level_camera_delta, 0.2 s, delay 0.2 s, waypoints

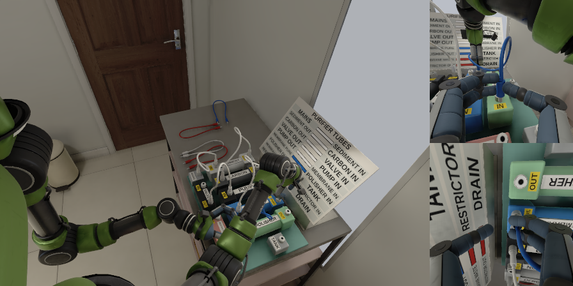R 280 792 546, 12 99 7, -88 14 -46, 22, tips 0 -21 130, 12 19 132, -12 18 131. L 83 753 402, 98 2 18, 17 7 -98, 4, tips 0 10 125, 12 -11 131, -12 -12 132. Base. Camera 1757, 1 70 72, 100 -1 0

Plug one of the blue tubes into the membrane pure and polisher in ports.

R500501500499500499588t500470515i500557511m500561511 L504502503500500501496t500487492i500516490m500516490 B500499500
